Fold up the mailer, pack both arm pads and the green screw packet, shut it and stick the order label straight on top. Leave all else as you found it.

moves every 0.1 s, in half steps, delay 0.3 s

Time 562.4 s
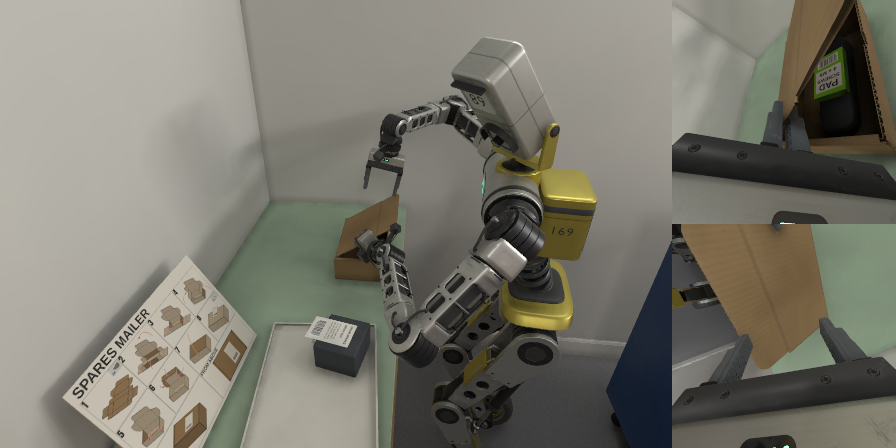C531 R526655551480598499406481527086e590604601 L507683524464535586552585487005e531667405

hold
hold
hold
hold
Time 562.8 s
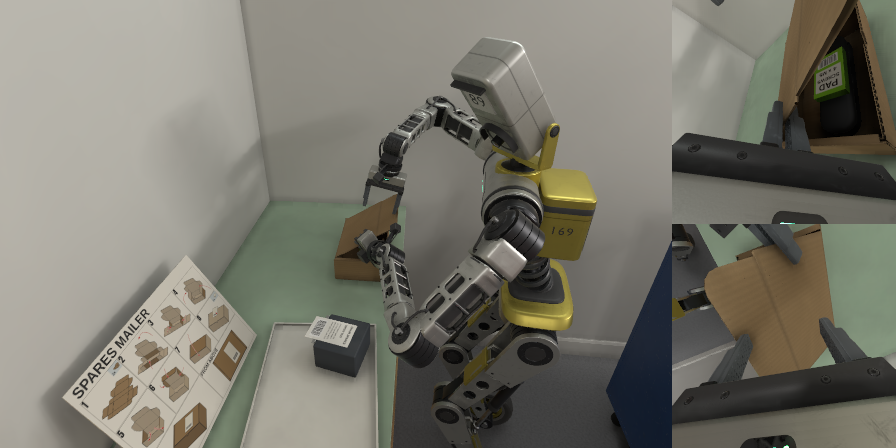C531 R525662538480598505406479526086e578603594 L507683524464535587552585487005e531667405

R499514506500490500500
R499528508500480500500
R505536505500484500500
R510540501 L498500500
R510546499
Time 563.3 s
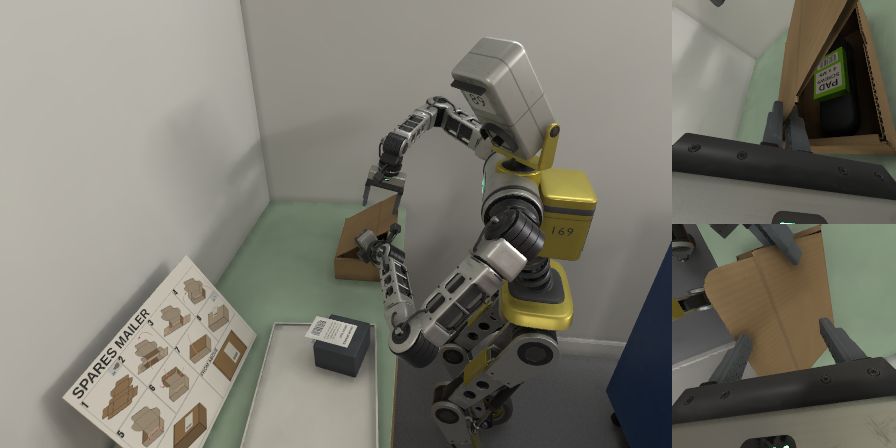C531 R525662539480598504405479523086e578603595 L507683524464535587552585487005e531667405

R502550502
R490550503
R478548505
R468542506
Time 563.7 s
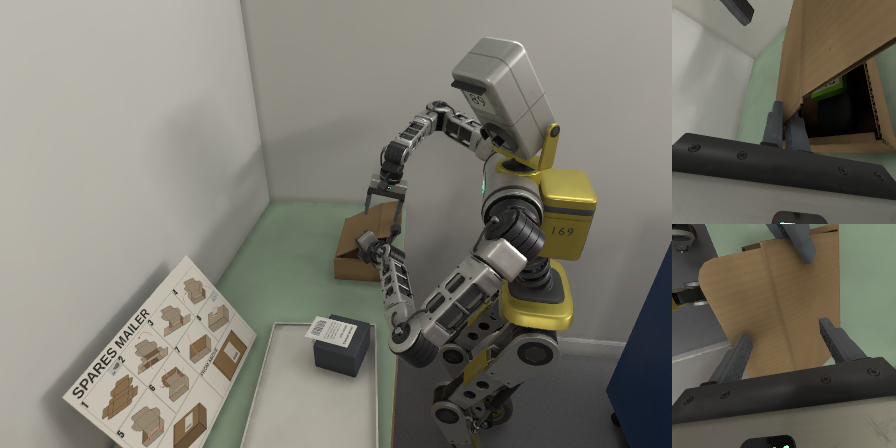C531 R526670539480598502404480517085e579608596 L507684524464536586551585486006e531667405

R462534506e480512488
R461524507e480506486
R461518507
R468512506 L506498501502502500500
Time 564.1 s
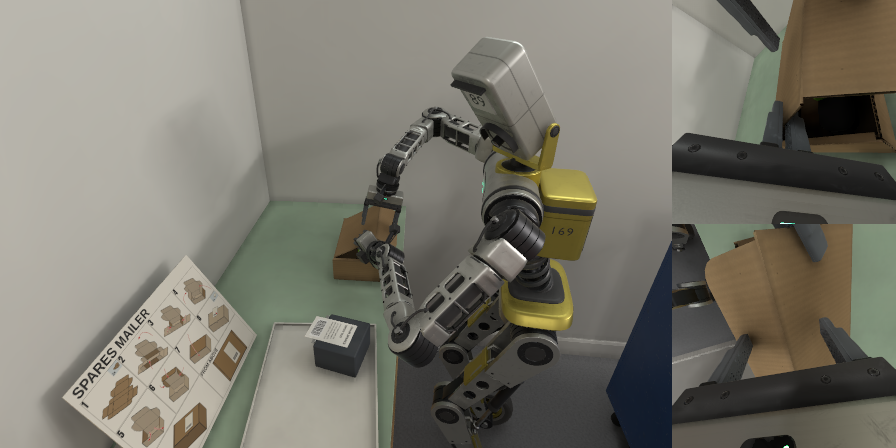C531 R523680540481598502403481517086e576612595 L506684524464536586552585486005e531667405

R480510504 L508502501502502504500
R492512501 L510506501505502509500
R498516500 L510510501506502515500
R504516500 L512512501504504518500
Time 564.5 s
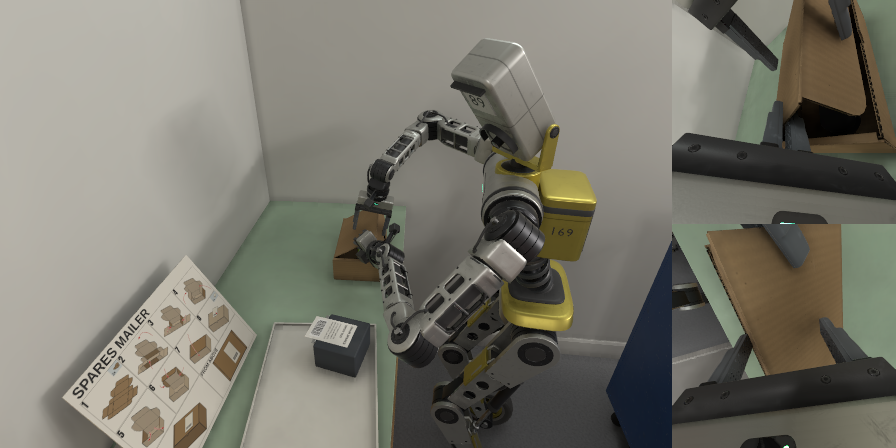C531 R516684541481598502403481516086e573614593 L506684524463536586552585487005e531667405

R506516499 L512514499502504518500
L512512499501502512500
hold
hold
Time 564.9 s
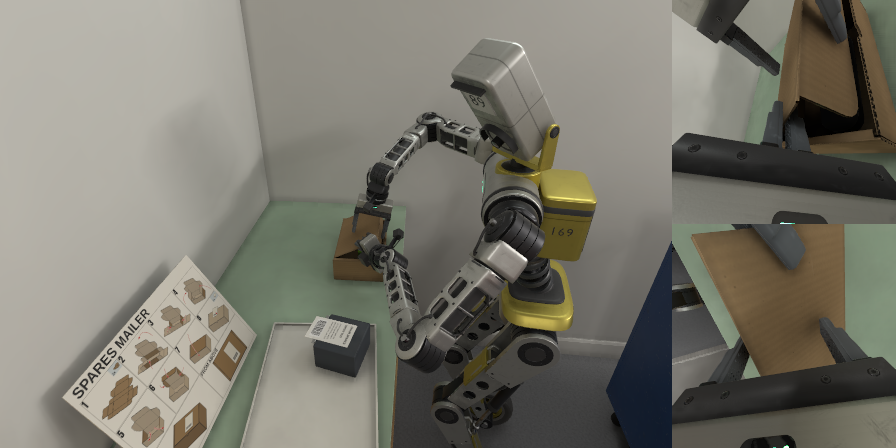C531 R516687541480598502403480516086e572615593 L507685524460529587542590489005e535672404

L506504501
L500500500500500500500
hold
hold
hold
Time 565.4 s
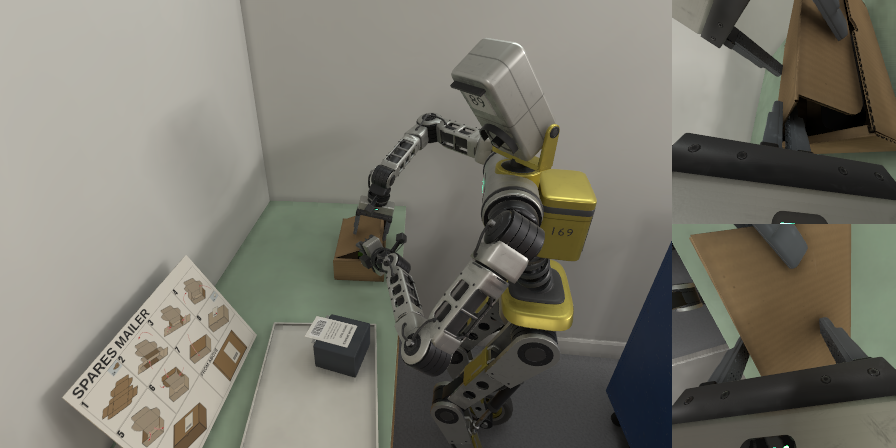C531 R517688541480598502403480516086e573616593 L508686524458526587538592490005e538674404

R496504498 L502500500500500500518
R496508498
L502502500500502500500
R498506500 L507500495
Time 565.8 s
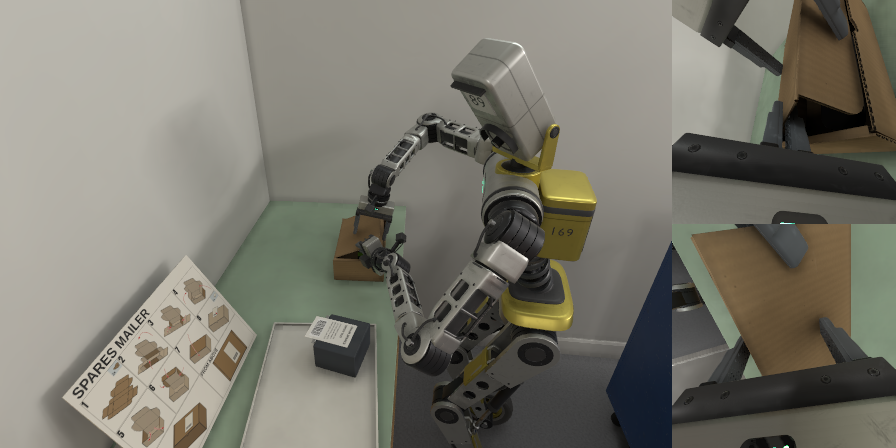C531 R517688541480598502403480516086e573616593 L508686524458526587538592490005e538674404

L518492468
L529482436
L531472422
R502504500 L525462425
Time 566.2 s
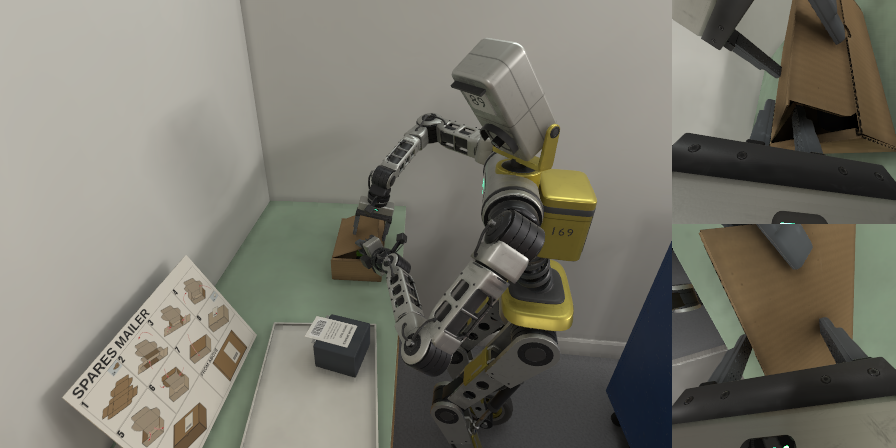C531 R516688541479598502404479516086e572616593 L509686523459526587538592490024e538674403

R512506499500496496500 L512448432
R524508497499494490500 L493440440500496496500
R532510496496496482500 L448460452500476480500
R528510497495498478500 L405490459499454460500
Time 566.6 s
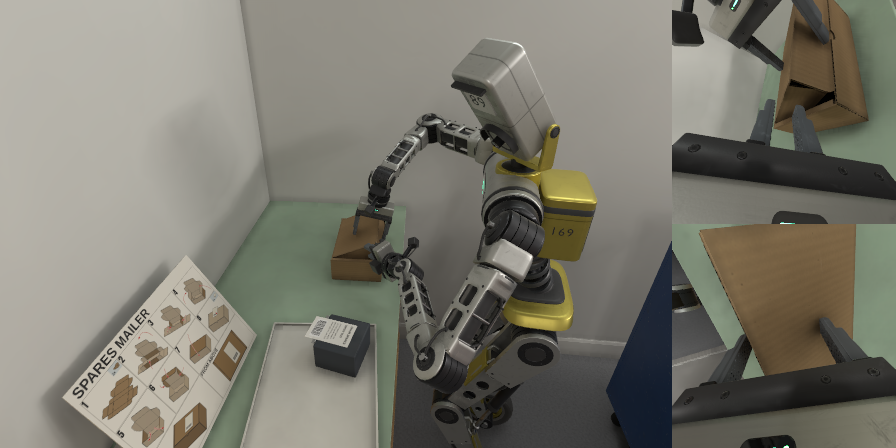C531 R517689541479598502404479516086e573616593 L515679507459526587538592490023e542665385

R520518498497500476500 L392510456498442450500
R514522498497500478500 L402514451498440450500
R508524499498500484500 L413516446500438452500
R504522500499500490500 L421516441501438454500e475500529
